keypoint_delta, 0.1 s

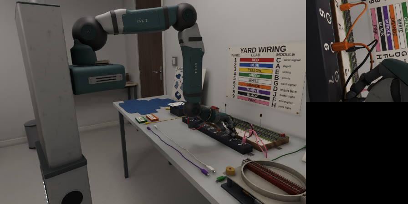R 346 363 801, 59 75 -29, 67 -26 70, 0, tips 11 41 122, 24 57 126, 7 45 63. Base. Camera 417, -1 24 97, 100 4 0

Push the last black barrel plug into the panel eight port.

R498508494502500507503498505t506516494i496480492m500500501 B500500500
